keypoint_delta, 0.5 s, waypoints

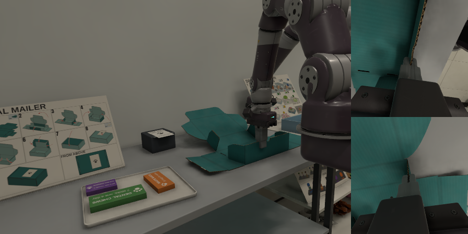R 343 265 1070, -12 97 21, 87 0 49, 3. L 296 292 837, 1 100 0, 50 -1 -87, 2. Base. Camera 1153, -1 20 98, 100 7 0

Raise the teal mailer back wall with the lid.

R507498489497501492505501496 L500500503497500505501499497 B500500500
